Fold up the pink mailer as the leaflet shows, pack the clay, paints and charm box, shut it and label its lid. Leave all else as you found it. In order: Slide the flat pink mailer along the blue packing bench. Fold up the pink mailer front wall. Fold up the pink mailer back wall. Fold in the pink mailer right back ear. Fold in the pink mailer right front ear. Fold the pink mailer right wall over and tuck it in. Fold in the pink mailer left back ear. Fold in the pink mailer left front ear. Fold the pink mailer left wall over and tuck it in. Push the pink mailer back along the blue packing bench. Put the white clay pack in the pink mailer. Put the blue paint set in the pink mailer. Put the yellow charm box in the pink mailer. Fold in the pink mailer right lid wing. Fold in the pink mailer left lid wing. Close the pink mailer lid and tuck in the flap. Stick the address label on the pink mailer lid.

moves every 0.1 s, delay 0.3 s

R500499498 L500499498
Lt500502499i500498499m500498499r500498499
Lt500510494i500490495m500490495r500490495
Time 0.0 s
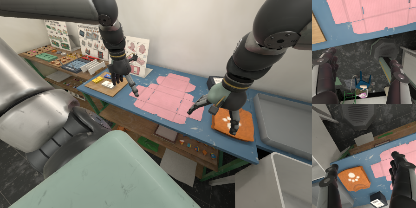C548 R552583300500600499426500568126t500425645i523574647m500574647r477574647e590496237 L464585351500600500575500434126t500576645i523426647m500426647r477426647e404501305 E542548

Lt500519487i500480489m500480489r500480489
L500499499t500524482i500475484m500475484r500475484
Lt500520484i500480486m500480486r500480486
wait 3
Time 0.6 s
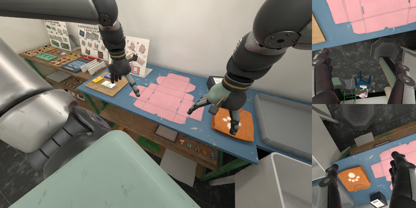C548 R552583300500600499426500568126t500425645i523574647m500574647r477574647e590496237 L464585351500600500575500434126t500589636i523409638m500409638r477409638e404501305 E542548

hold
Rt500498499i500503499m500503499r500503499
Rt500490494i500510495m500510495r500510495
Rt500480487i500520489m500520489r500520489
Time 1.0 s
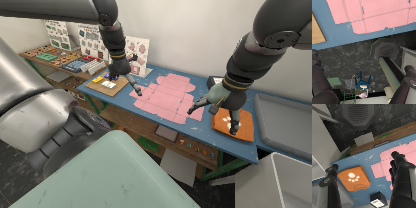C548 R552583300500600499426500568126t500425645i523574647m500574647r477574647e590496237 L464585351500600500575500434126t500602625i523398629m500398629r477398629e404501306 E542548

Rt500476482i500525484m500525484r500525484
Rt500480484i500520486m500520486r500520486
hold
Ri500505495m500505495r500505495
hold
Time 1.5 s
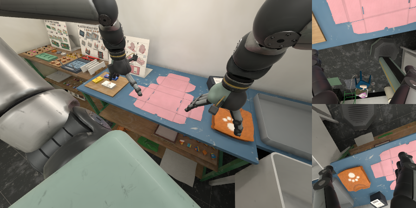C548 R552583300500600499426500568126t500411636i523590638m500590638r477590638e590496237 L464585351500600500575500434126t500602625i523398629m500398629r477398629e404501305 E542548

Rt500498498
B499504503
B496513511
B492526522
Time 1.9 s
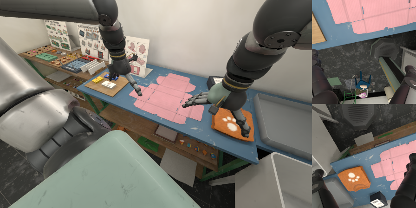C548 R552583300500600499426500568126t500399626i523601629m500601629r477601629e590496237 L464585351500600500575500434126t500602625i523398629m500398629r477398629e404501305 E542548

B489538532
B486547540
B483554546
B483555547
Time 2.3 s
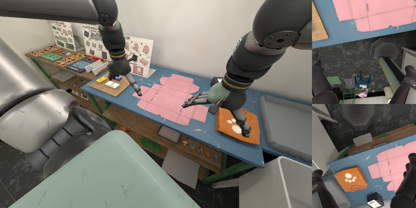C548 R551583300499600500426500568126t500398625i523600630m500600630r477600630e588496238 L463585351500600500575500434126t500602625i523398629m500398629r477398629e402501306 E542548

B483554547
B484549542
B487542537
B491530527
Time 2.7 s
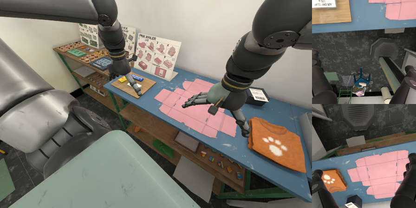C548 R551583300500600499426501568126t500398625i523600630m500600630r477600630e590496236 L464586350501600500575499434126t500602625i523398629m500398629r477398629e404501305 E542548

B494519517
hold
hold
R502500498
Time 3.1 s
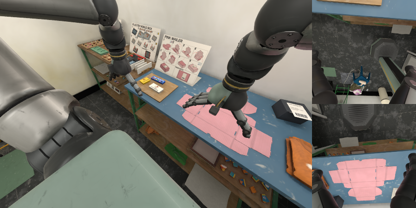C548 R553582300501600499426501568126t500398625i523600630m500600630r477600630e592496236 L465586350501600500575499434126t500602625i523398629m500398629r477398629e406501305 E542548

hold
hold
hold
hold
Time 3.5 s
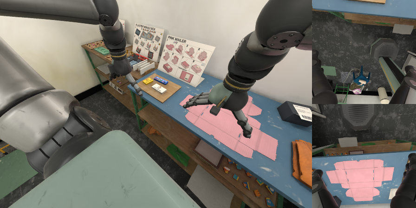C548 R552583300500600500426500568126t500398625i523600630m500600630r477600630e590497237 L465585350500600500575500433126t500602625i523398629m500398629r477398629e404501306 E542548

hold
hold
R500497498 L500497499
R499493499e498494502 L499492499e500494501
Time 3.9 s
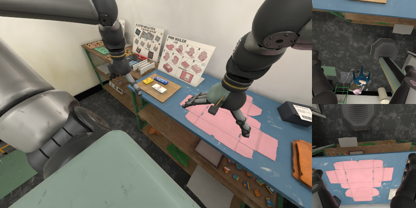C548 R552583300500600499426501568126t500398625i523600630m500600630r477600630e591496237 L464585351501600500575499434126t500602625i523398629m500398629r477398629e405501305 E542548

R499487499e499487502 L499486499e500487502
R500481498e499481502 L500481498e501481502
R500477498e499479501 L501477498e502478500
R500472498e498477500 L501472498e502476499
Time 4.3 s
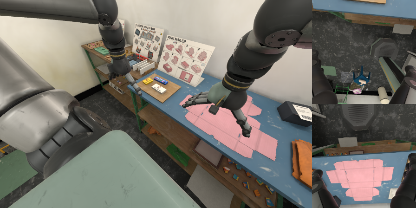C548 R552582300500600499426500568126t500398625i523600630m500600630r477600630e590496237 L464585351500600500575500434126t500602625i523398629m500398629r477398629e404501305 E542548

R500474498e498478500 L500474498e501477500
R500477499e499479501 L500477499e501479501
R500481499e499481502 L500480499e501480502
R500481499e499481502 L500480499e501480502
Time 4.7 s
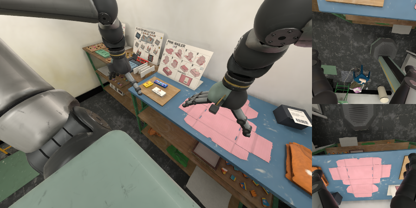C548 R552581300500600499426500568126t500398625i523600630m500600630r477600630e590496236 L464584351500600500575500434126t500602625i523398629m500398629r477398629e404500305 E542548

R501479498e499480501 L500479498e501480501
R500480498e500481501 L500479498e500480501
R500479498e500480502 L500479498e501480501
R500479498e499480502 L500479498e501480502
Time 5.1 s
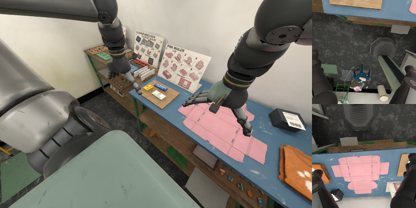C548 R552581300500600499426500568126t500398625i523600630m500600630r477600630e590496236 L464584351500600500575500434126t500602625i523398629m500398629r477398629e405500305 E542548

R500480498e499480501 L500480498e501480502
R500479498e499480501 L500478499e501479501
R500479498e499480502 L500479499e501480501
R500479498e499480502 L500479498e501480502
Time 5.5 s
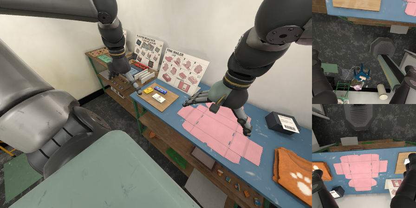C548 R552581300500600499426500568126t500398625i523600630m500600630r477600630e590496236 L464584351500600500575500434126t500602625i523398629m500398629r477398629e404500305 E542548

R500480498e499480502 L500479498e500480502
R500483499e500482503 L500482498e500481503
R500487499e501485503 L500487498e500484504
R500493498 L500493499
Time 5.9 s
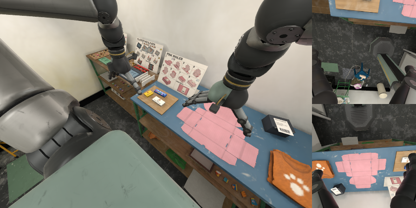C548 R552581300500600499426500568126t500398625i523600630m500600630r477600630e590496236 L464584351500600500575500434126t500602625i523398629m500398629r477398629e404500305 E542548

hold
L500499498
hold
hold
